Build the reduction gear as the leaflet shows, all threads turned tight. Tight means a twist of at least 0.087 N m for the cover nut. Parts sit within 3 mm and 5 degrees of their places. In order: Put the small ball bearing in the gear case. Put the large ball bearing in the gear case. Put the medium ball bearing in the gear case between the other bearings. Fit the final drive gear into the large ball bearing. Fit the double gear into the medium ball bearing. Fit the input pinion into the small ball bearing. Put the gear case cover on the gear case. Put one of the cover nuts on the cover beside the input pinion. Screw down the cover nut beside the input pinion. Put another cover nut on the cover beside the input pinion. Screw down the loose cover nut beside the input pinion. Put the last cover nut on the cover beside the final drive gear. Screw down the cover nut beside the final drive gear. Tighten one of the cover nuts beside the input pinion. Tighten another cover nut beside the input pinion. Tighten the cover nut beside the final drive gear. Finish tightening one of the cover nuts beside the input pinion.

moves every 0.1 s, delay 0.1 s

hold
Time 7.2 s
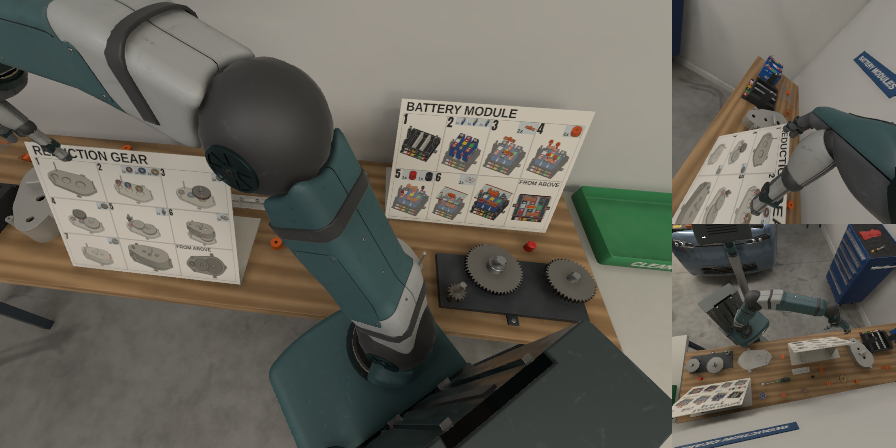C556 R376586343500600500410500543096t515488623i524605624m506606625e483541295 E469556

hold
Ri501500500
Ri502500500m501500500
Rm502500500
Rm502500500
hold
Ri501500500
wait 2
R500498500
R500494500e500494500
R500487500e500486500
R501481500e500479500
R501477500e500478500
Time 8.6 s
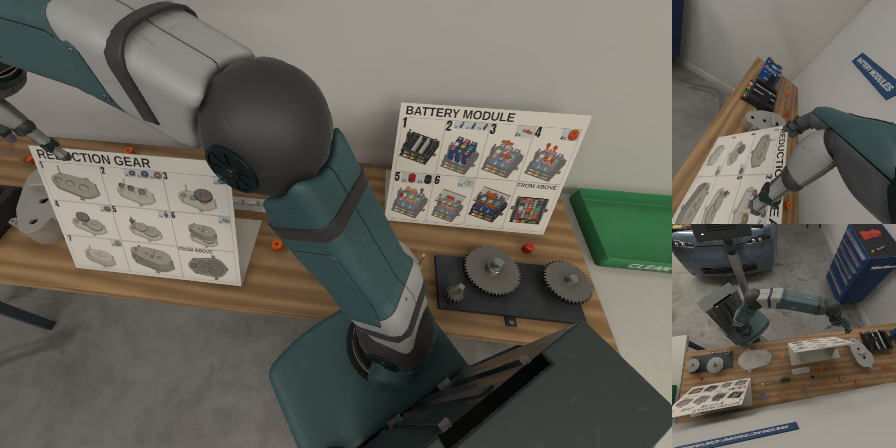C556 R376586343500600500410500543096t515488623i524605624m506606625e483542295 E469556

R500472500e500478500
R500474500e499479500
R500478500e500479500
R500479500e500479500
R500478500e500479500
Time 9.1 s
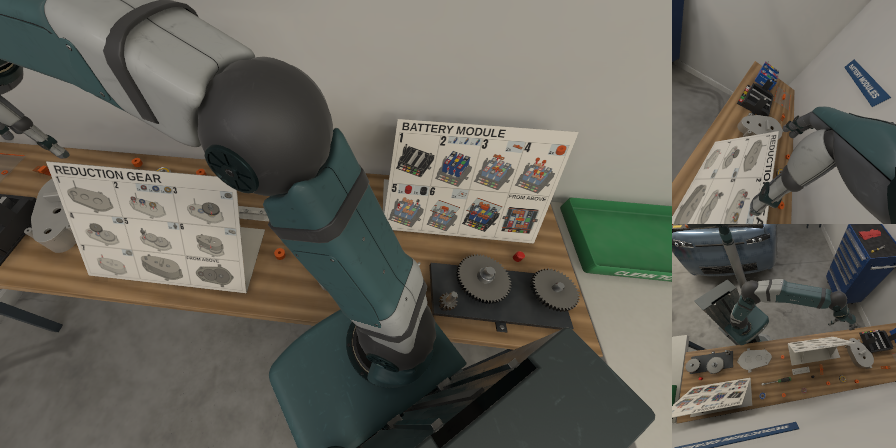C556 R376585343500600500410500543096t515488623i524605624m506606625e483542295 E469556

R500480500e500479500
R500480500e500479500
R500479500e500478500
R500478500e500478500
R501478500e500478500
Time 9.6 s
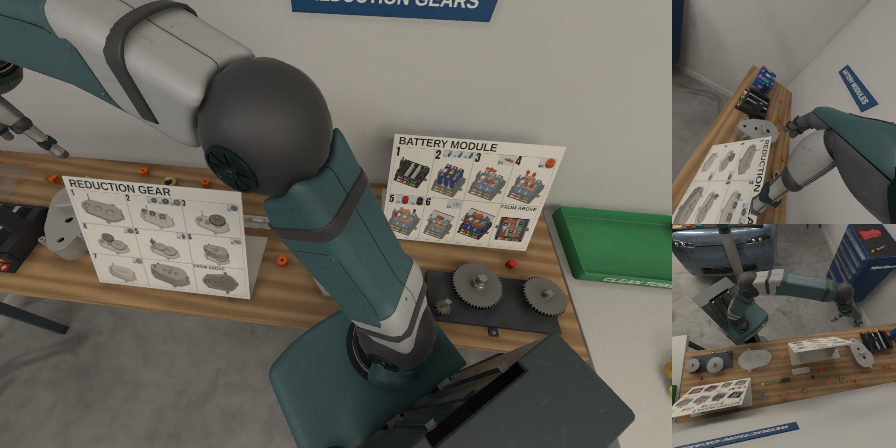C556 R376585343500600500410500543096t515488623i524605624m506606625e483543295 E469556

R501479500e500479500
R500479500e500479500
R500479500e500479500
R500482500e500479500
R500488500e500481500
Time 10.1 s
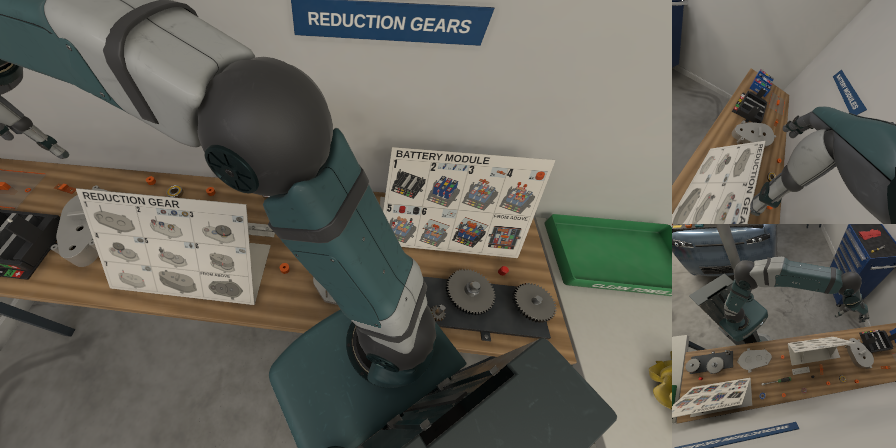C556 R376585343500600500410500543096t515488623i524605624m506606625e483542295 E469556

R500494500e500488500
hold
hold
R506505506500501500500t500503501i500496501m500497500
R512513513500503500500t500511501i500485501m500488500
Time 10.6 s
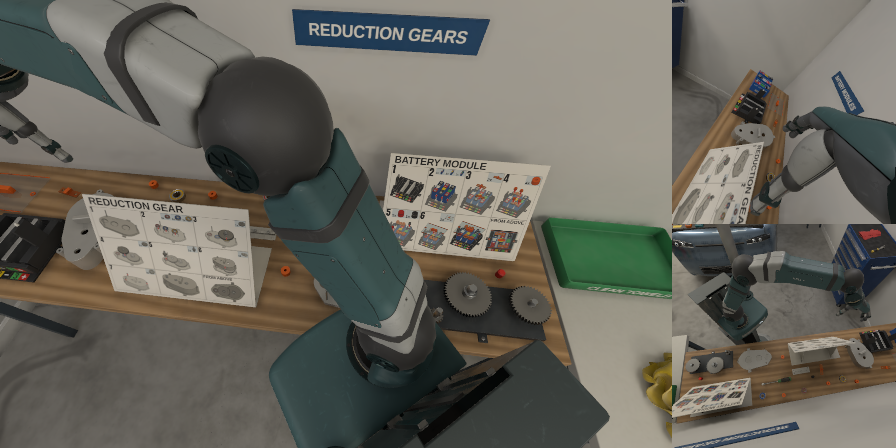C556 R376587343500600500410500543096t515488623i524605624m506606625e483541295 E469556

R517523520500505500500t500511501
R521530525500506500500t500513500i500489500m500488500
R524536528500507500500t500511500i500489500m500488500
R525538529500507500500t500512500i500490500m500488500
R526538530500507500500t500506500i500496500m500490500
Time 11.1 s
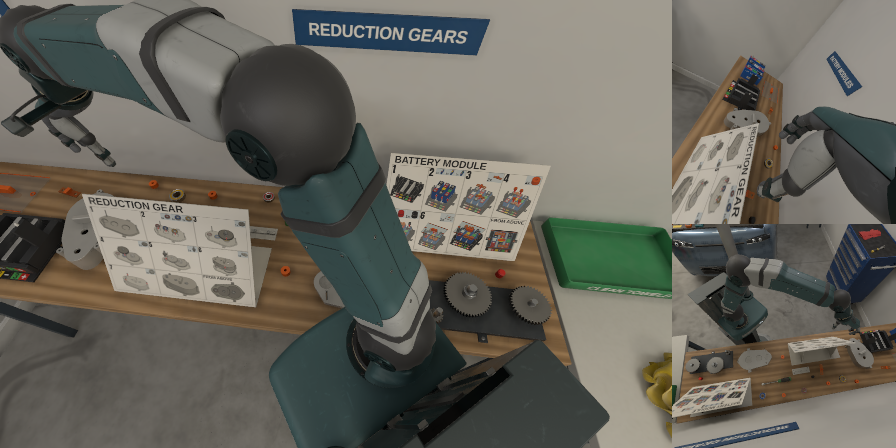C556 R386602355500600500415500552068t515505624i524586626m506589625e487540297 E469556

R527538531501507500500t500505500i500497500m500495500
R527538531501507500500t500501500i500499500m501500500
R527538531500507500500t500509499i500494499m500497499
R526539531500508500500t500502500i500499500m500499500
R526539531500508500500t500509499i500495499m500494499
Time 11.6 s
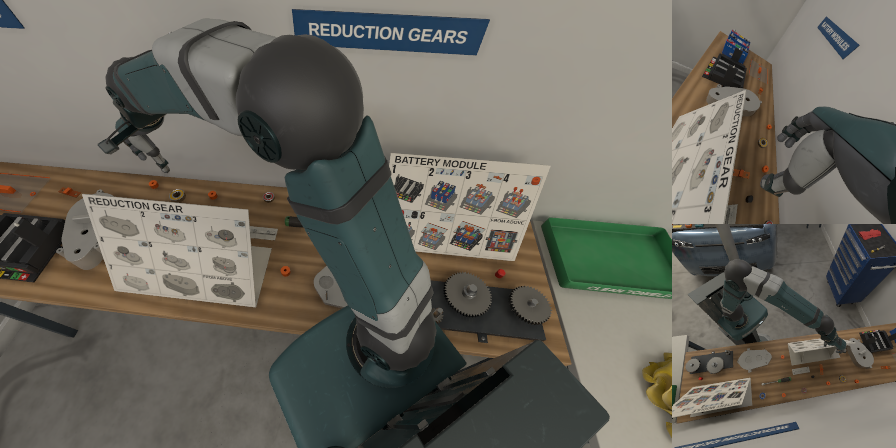C556 R399622370500600500422500563052t515514624i524579625m506581625e489540301 E469556

R527538531500507500500t500498500i500502500m500500501
R527538531501507500500m500501500
R527539531501507500500
R527539530500507500500
R527539530500508500500
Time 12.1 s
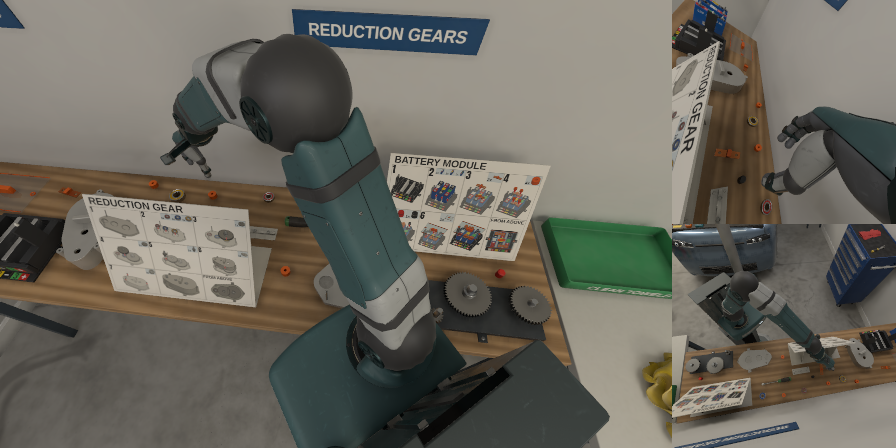C556 R412642385500600501431500572052t515513624i524580625m506581625e487544310 E469556

R527538531500508500500
R528537532500507500500
R528535534501507500500
R528534535500508500500
R527535534500508500500
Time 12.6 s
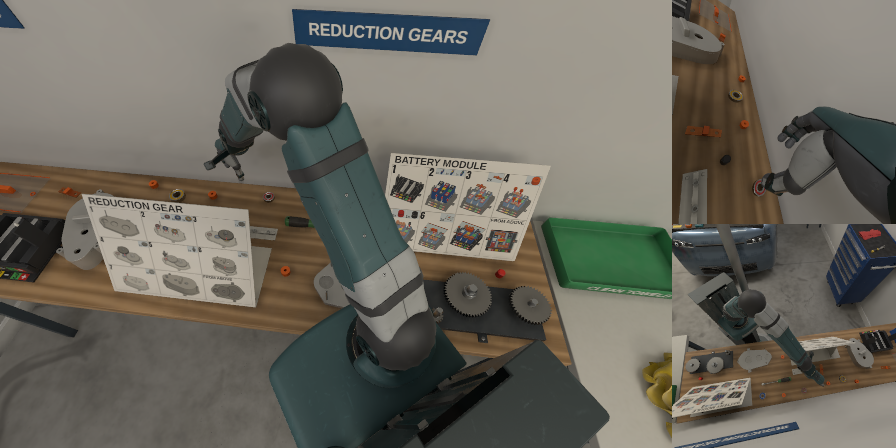C556 R426662401500600500442500581053t515513624i524581625m506581625e485552323 E469556

R524539530500507500500
R520543524500506500500
R514544517
R509542510501502500500
R505532505
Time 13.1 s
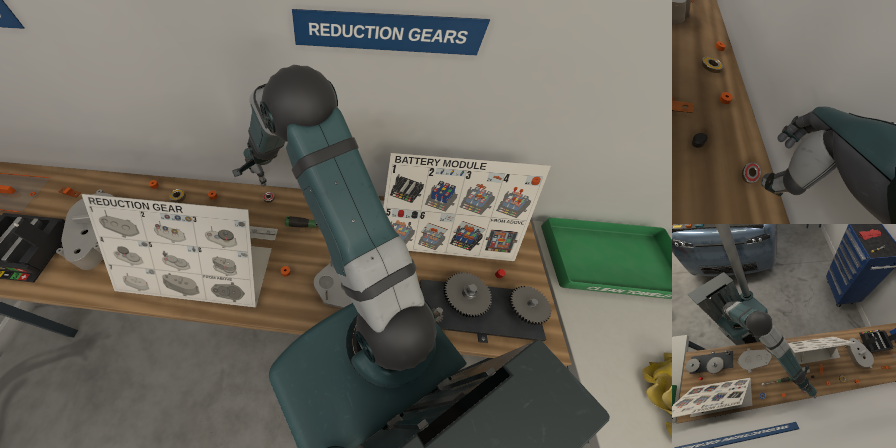C556 R436683414500600499450501587053t515513624i524581625m506581625e484565337 E469556

R503522502
R501511501
hold
hold
hold
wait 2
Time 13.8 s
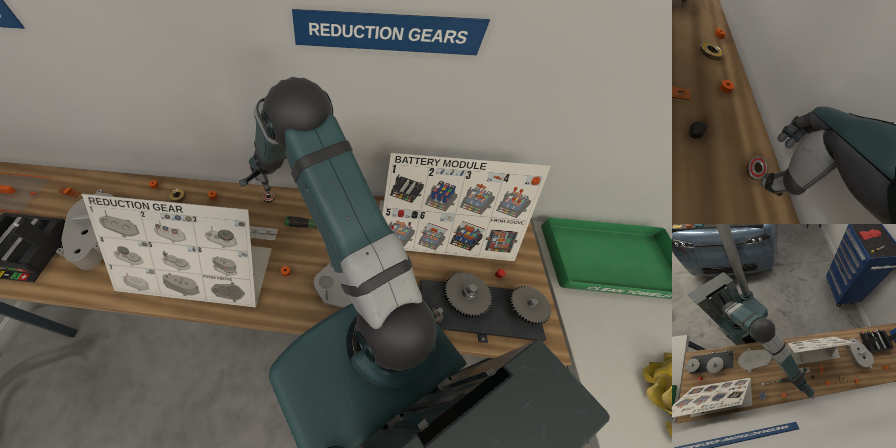C556 R437691415500600500451500587053t515513624i524581625m506581625e482572341 E469556

hold
R500509501
R500518503500501500500
R500528505
R500532505
R501531503
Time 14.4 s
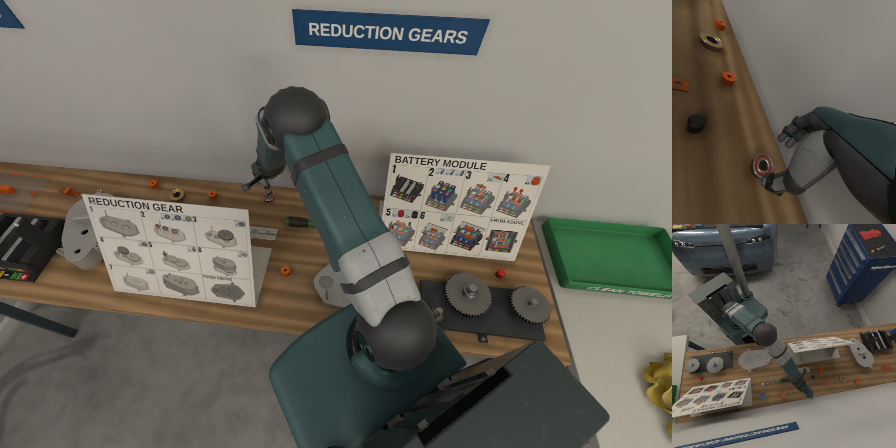C556 R437700416500600500451500587053t515513624i524581625m506581625e481577344 E469556

R501525501
R500518500
R500511500
hold
hold
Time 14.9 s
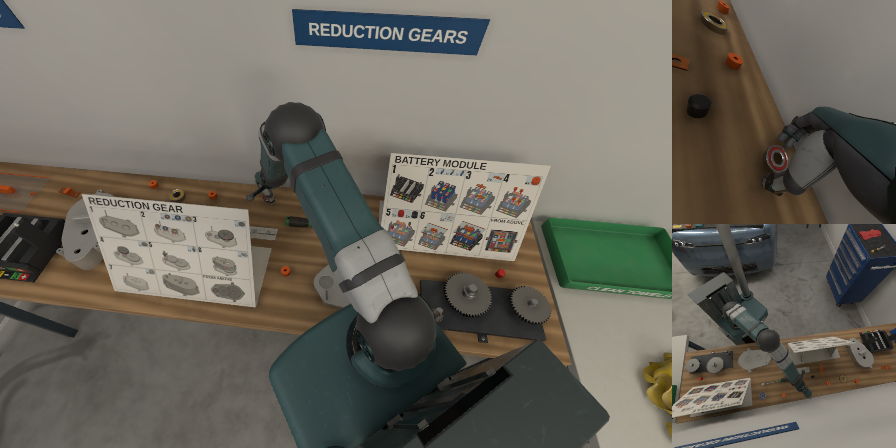C556 R437710417500600500451500587053t515513624i524581625m506581625e479586348 E469556

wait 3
Rt500505500i500495500m500495500
hold
Rt500505500m500495500
Rt500504500i500496500m500495500
Rt500503500i500496500m500495500
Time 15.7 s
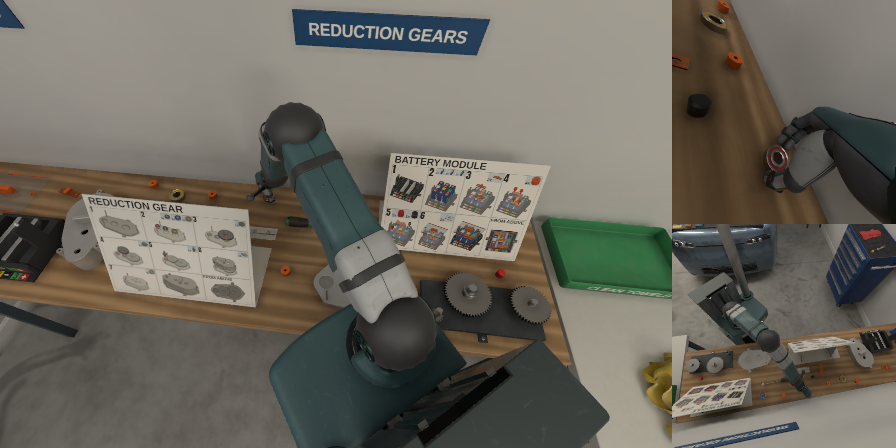C556 R437710417500600500451500587044t515517624i524576625m506576625e479586348 E469556

Rt500503500i500496500m500495500
Rt500503500i500496500m500495500
Rt500504500i500496500m500495500
Rt500499500i500496500m500501500
Rt500501500i500501500m500499500
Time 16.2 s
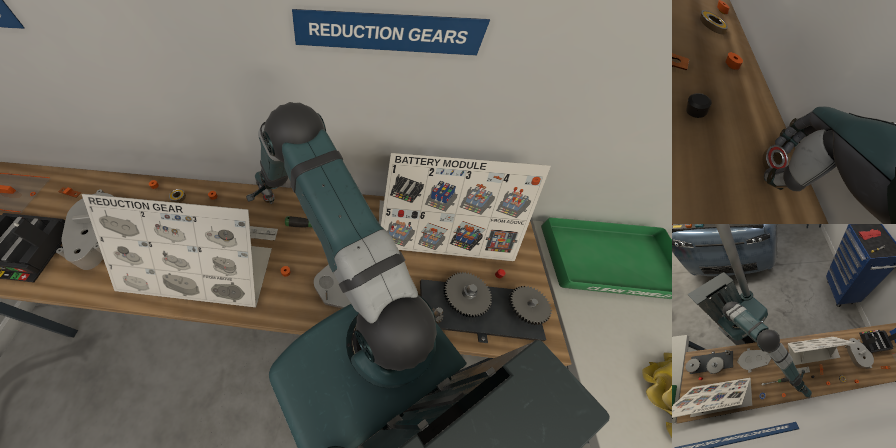C556 R437710417500600500451500587035t515520624i524570625m506570626e479586348 E469556

Rt500506499i500499500m500497499
Rt501512498i499497499m500494498
Rt501510498m500495498
Ri499495499
Rt500509499m500495499
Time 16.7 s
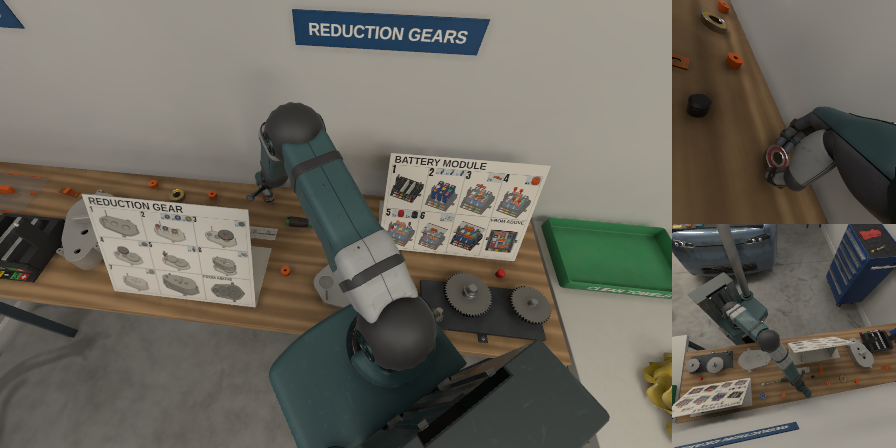C556 R437710417500600500451500587034t516521624i524570625m506570625e479586348 E469556

hold
Rt500510499
R500495500t500510498
R500485500m500494498
R500470500
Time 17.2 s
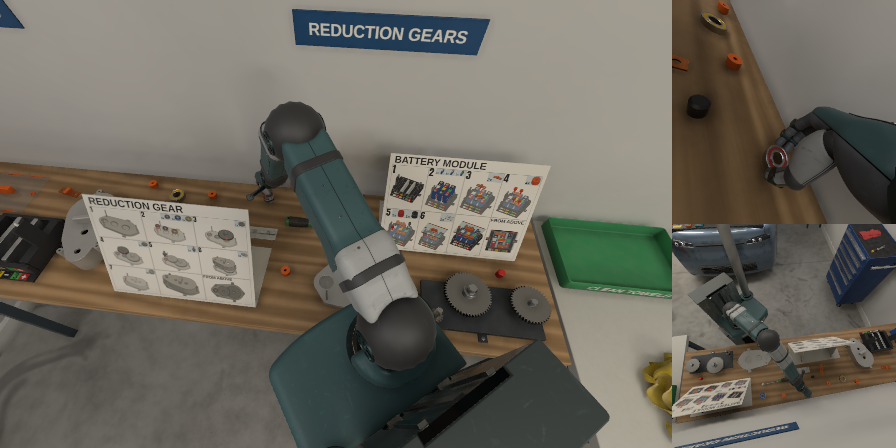C556 R437709416500600500451500587034t515522624i524570625m506570625e479586348 E469556

R500457500
R501450498t500511498i500495499
R503447495t500513497i500494499m500493498
R508448487
R514454477
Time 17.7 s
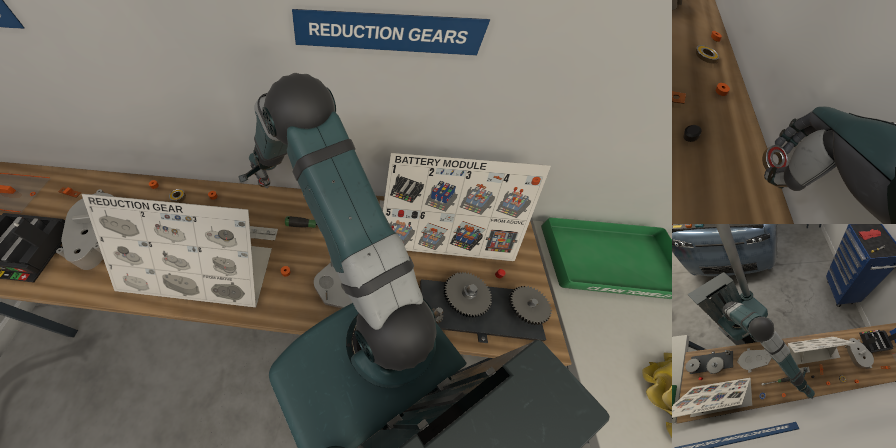C556 R438685415500600500451500587033t515522624i524569625m506569625e483570340 E469556

R519464467
R524475459t501510498i499495499m500494498
R527484455t501505500i499497500m500496500
R527489454499501500500t500495503i500499501m500499502
R518494470t499496503i501499501m500499502
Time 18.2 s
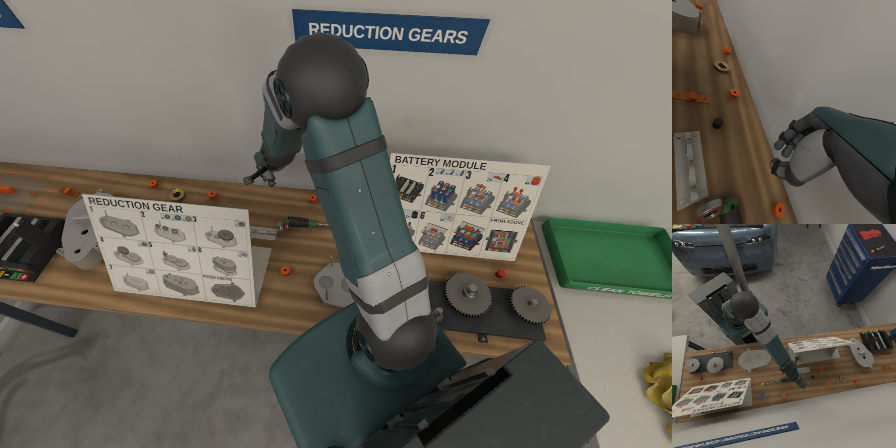C556 R449670396500600501452499587012t516535622i523563624m506561623e492551325 E469556

R507498488t499498502i501498501m500498502
Rt500503500i500496500m500496500
Rt500505500i500496500m500495500
Rt500505500i500495500m500495500
Ri500496500m500495500
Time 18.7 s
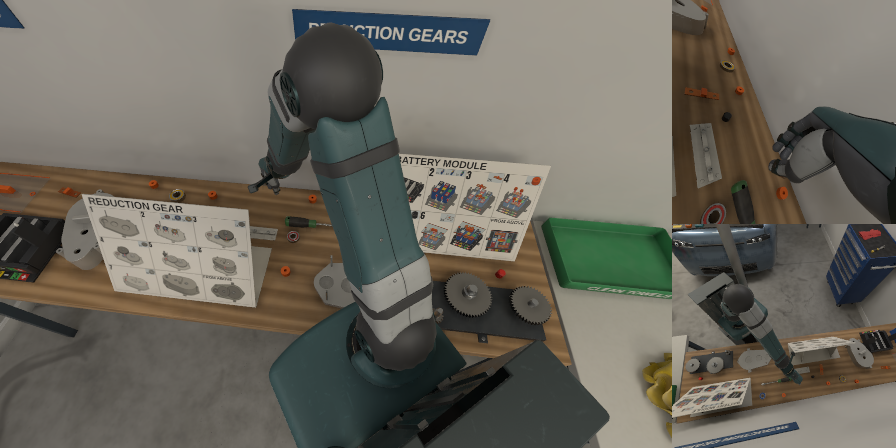C556 R452669390500600500452500588009t515534624i524559625m506557625e495546320 E469556

Rt500504500i500495500m500495500
Rt500504500i500495500m500496500
Rt499501501i500500501m500496499
Rt499488503i500515504m499491491
Rt499471503i498533503m498486473
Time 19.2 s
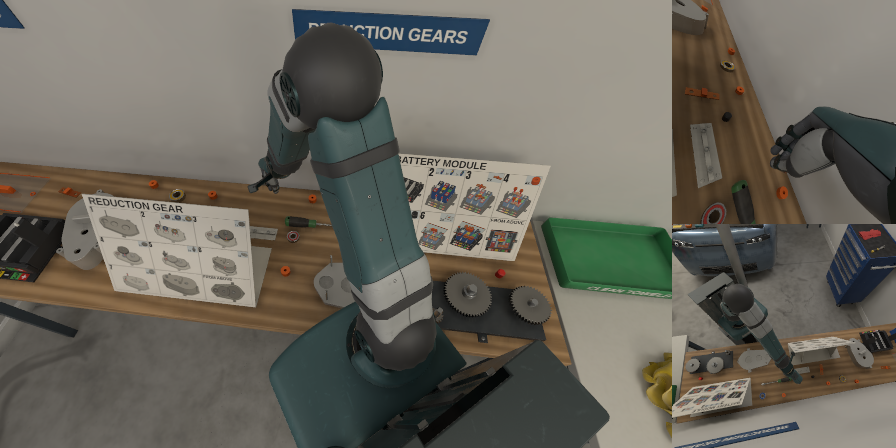C556 R452669391500600500452500588000t515538625i524554626m506550625e495546320 E469556

Rt501465501i496542499m499491459
Rt501462497i494531497m501501460
Rt501472495m502504478
Ri495514496
Rm500502497
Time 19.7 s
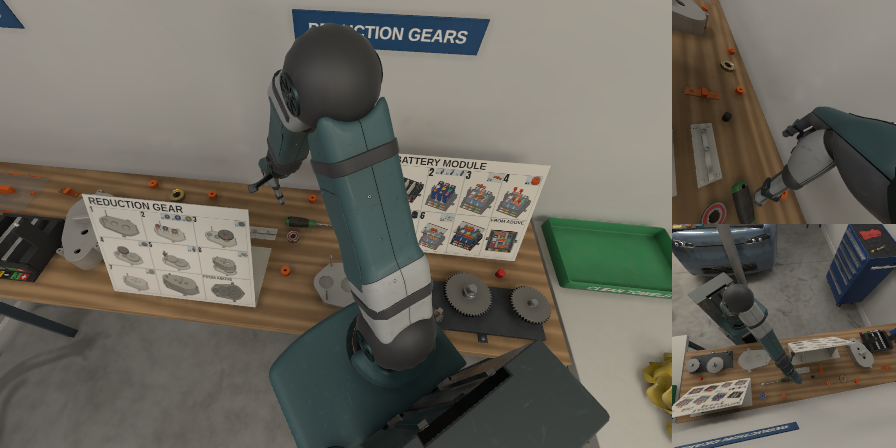C556 R452669390500600500452500588063t515492624i519599626m506542577e495546320 E469556

hold
Ri499502499
hold
R503500495t500517501i500489501
R508500487i500483502
R513502478t500515501i500484501
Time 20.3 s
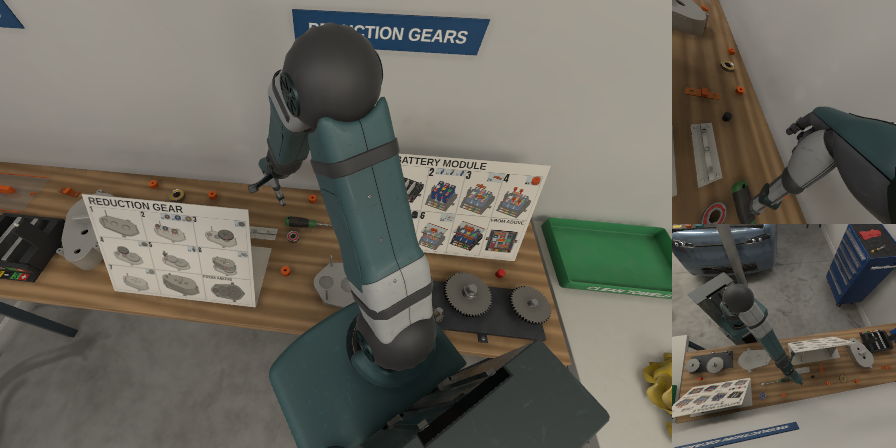C556 R452669390500600500452500588068t515491624i516603624m506544575e495546320 E469556

R518508471t499512500i499487500
R518519471t499507500i499488500
R515531476t500507500i500495500
R510539484t500505500i500495500
R505541492
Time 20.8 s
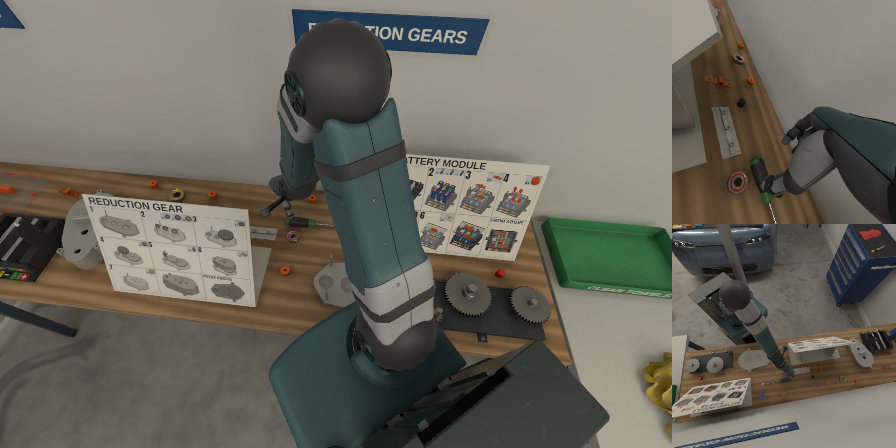C556 R460676377500600500452500588037t515511624i515581625m506544575e496545319 E469556

R502536498t500499500i500499500
R500526500t500503500i500495500m500500499
R500516500t500501500i500499500
Rt500504500i500495500
Rt500501500i500502500
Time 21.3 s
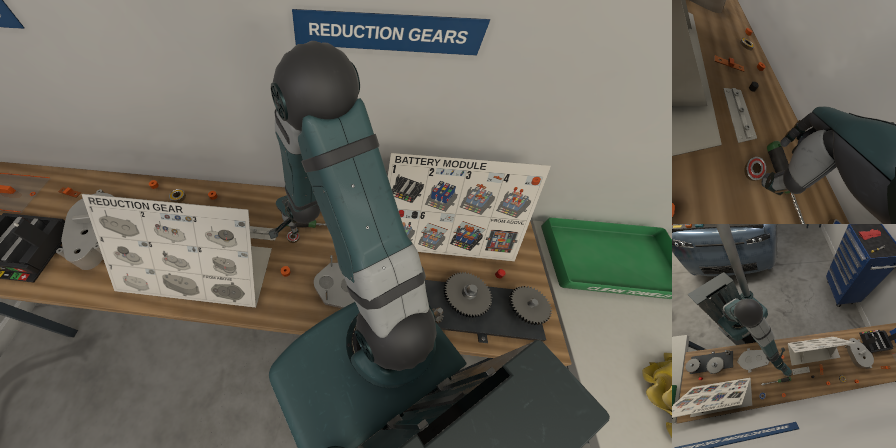C556 R461693375500600500452500588031t515514624i515577625m506544574e490555330 E469556

Rm500500501
Rt500499500
hold
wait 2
R500509500
R500518500
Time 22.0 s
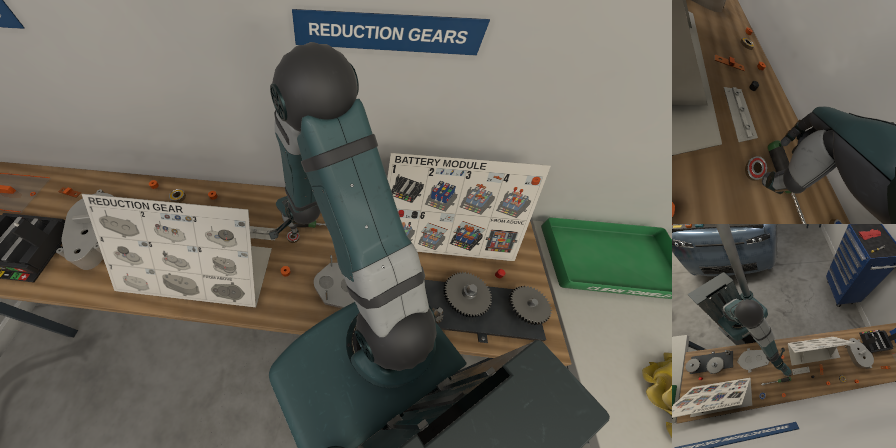C556 R461693375500600500452500588032t515515624i515579625m506544575e490555330 E469556

R500526501
R500530501
R501529500
R500524500
R500516500
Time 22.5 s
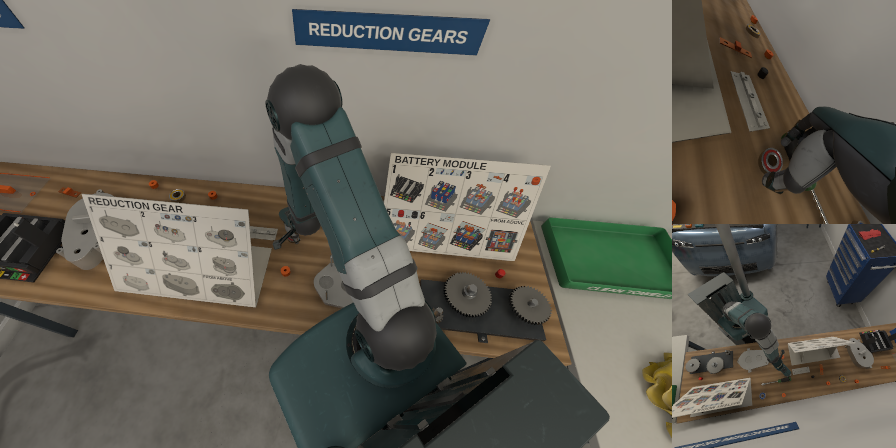C556 R461707375500600500452500588032t515515624i515579625m506544575e485566338 E469556

R500509500
R501504500
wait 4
Rt500505500i500495500
hold
Rt500505500i500495500
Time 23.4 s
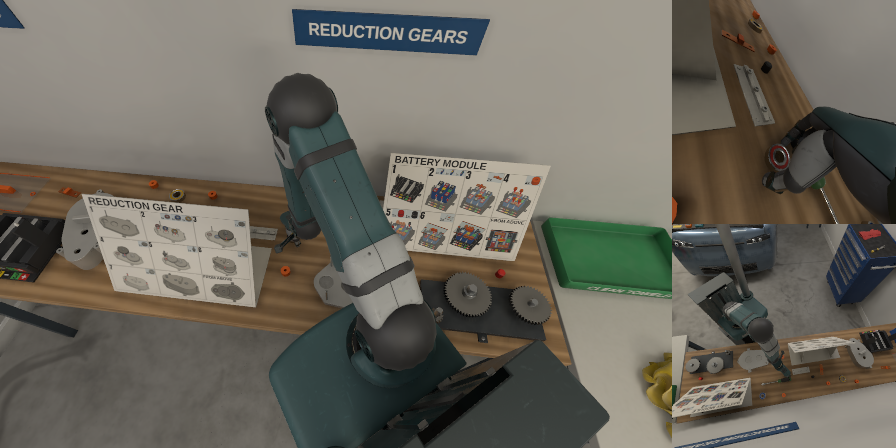C556 R461710375500600500452500588031t515515624i515578625m506544575e484570341 E469556

Rt500505500i500495500
Rt500504500i500495500
Rt500504500i500495500
Rt500502499i500497499
Rt501507498i501493498m500500498
Rt501512497i501488497m500500497
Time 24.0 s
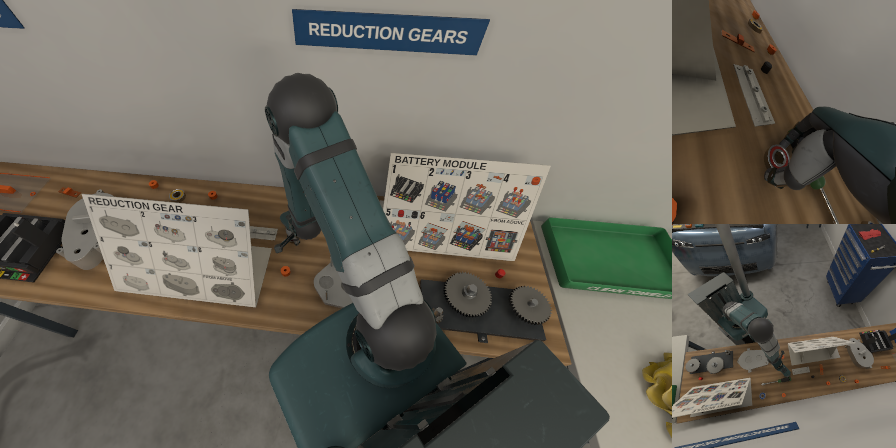C556 R461710375500600500452500588022t515521624i515572625m506544575e484570341 E469556

R500500500t501513497i501488497
Ri501488498m500500497
Rm500500497
Rm500500497
Rm500500497
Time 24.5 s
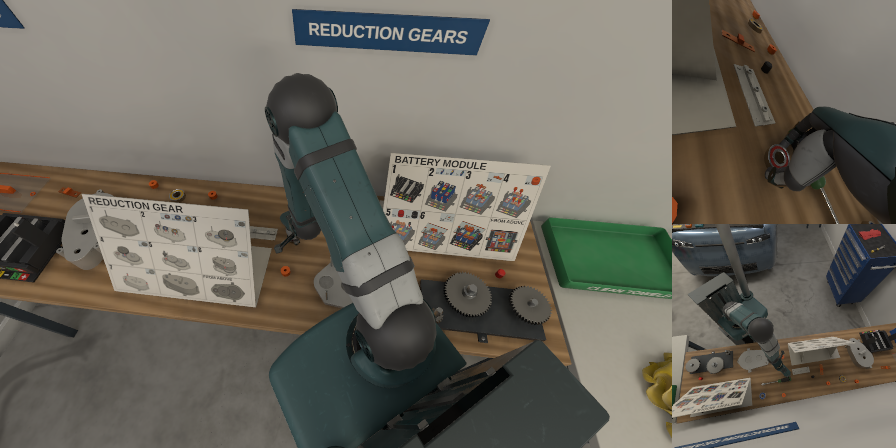C556 R461710375500600500452500588021t515522624i515571625m506544570e484570341 E469556

hold
R500495500i502487497m500500497
R500486499
R501475498m500500497
R502464497
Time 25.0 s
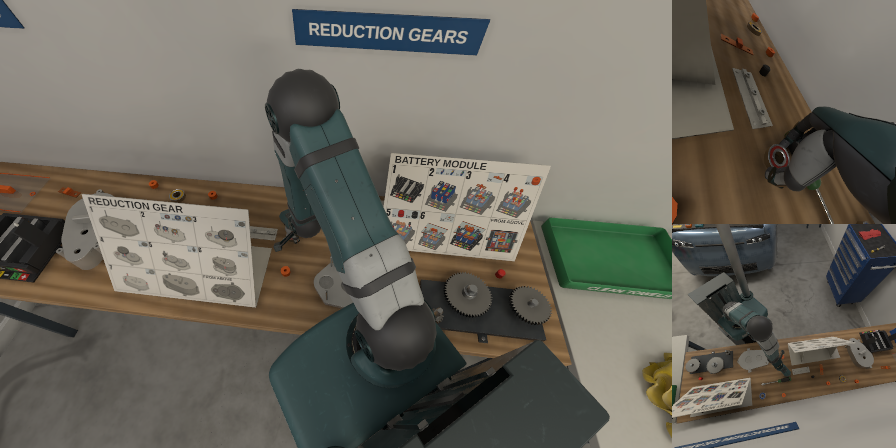C556 R461707375500600500452500588021t515522624i516571625m506544566e485568340 E469556

R503457495m500501498
R505453493
R506452490
R507451488
R508453487499501500500
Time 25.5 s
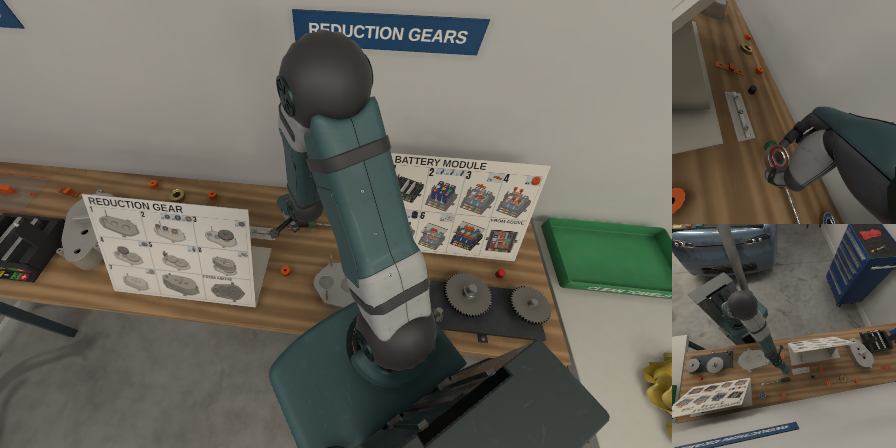C556 R464684371500600500452500588021t515522624i516571625m506545564e493550324 E469556

R508456487
R507463489
R505471492
R503482495
R501492498
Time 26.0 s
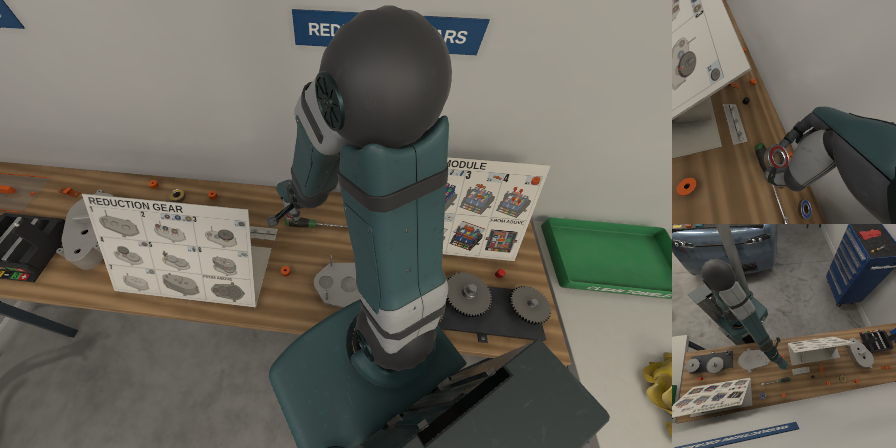C556 R467664365500600500453500588021t515522624i516571625m506545564e505537303 E469556

hold
hold
R500500500
B500500498
B499500493
B498500488
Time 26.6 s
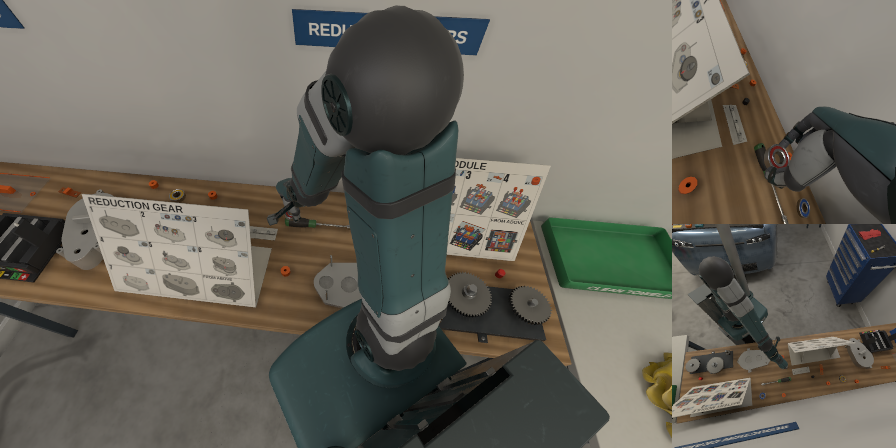C556 R467663365500600500453500588021t515522624i516571625m506545564e506536300 E469556

B497500482
B496500478
B495500473
B494500468
R501500500 B494500463
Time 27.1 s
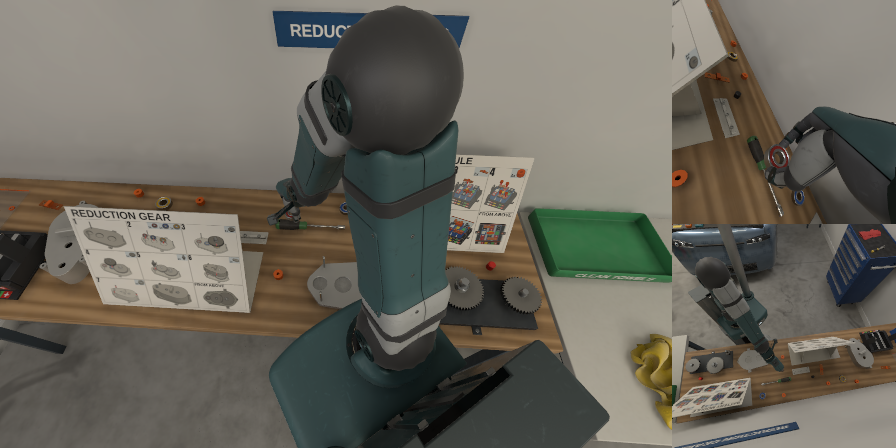C556 R467663365500600500453500588021t515522624i516571625m506545564e506536300 E469556

B493500459
B492500455
B491500451
R501499500 B491500446
B490501442
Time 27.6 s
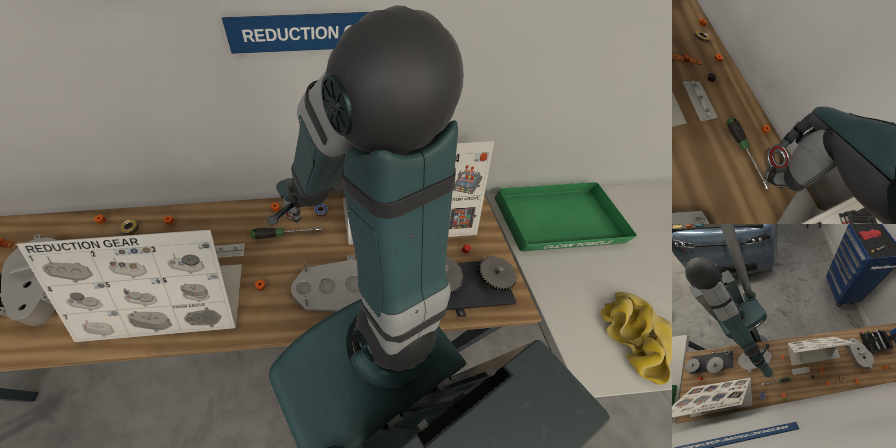C556 R467663365500600500453500588021t515522624i516571625m506545564e506536300 E469556

B489501438
B488501435
B488501432
B488501429
B487501426
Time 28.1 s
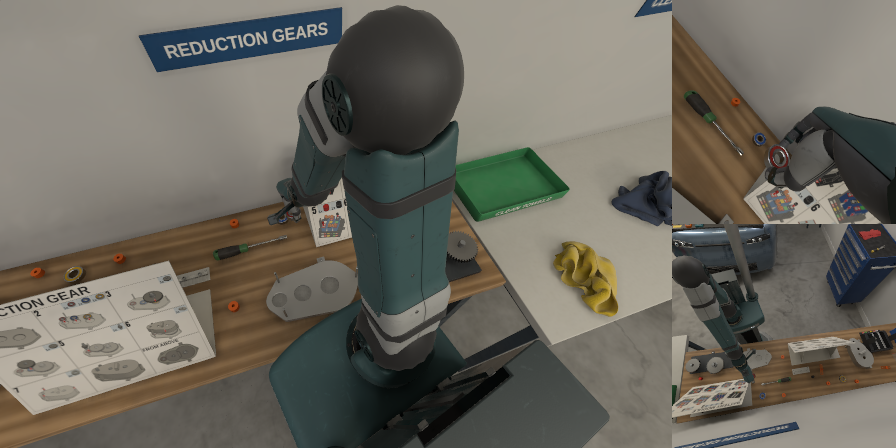C556 R467663365500600500453500588021t515522624i516571625m506545564e506536300 E469556

B486501423
B486501420
B486501417
B485501416
B485501414
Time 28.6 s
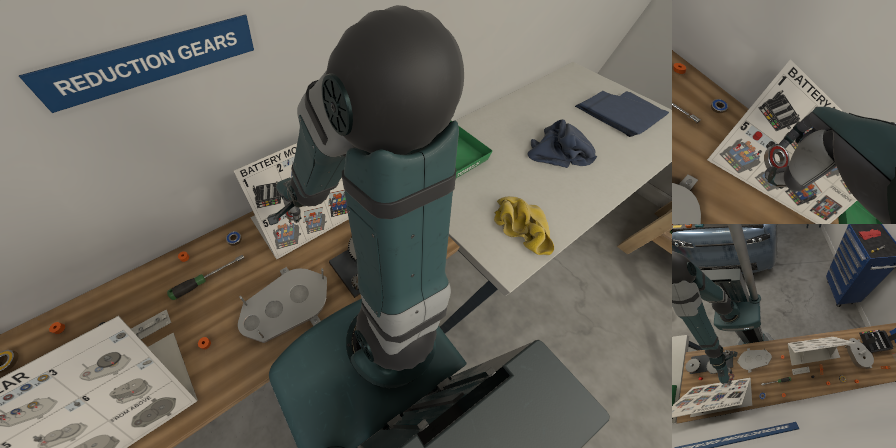C556 R467663365500600500453500588021t515522624i516571625m506545564e506536300 E469556

B485501413
B484501411
B484501410
B484502409
B484502409
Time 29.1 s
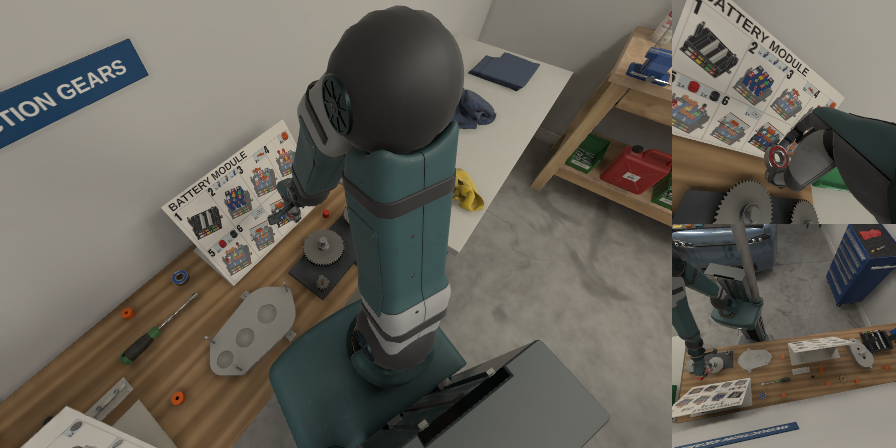C556 R468663365500600500453500588021t515522624i516571625m506545564e506536300 E469556

R501500501 B484502410
B484502411
B484502411
B485502411
B485502412
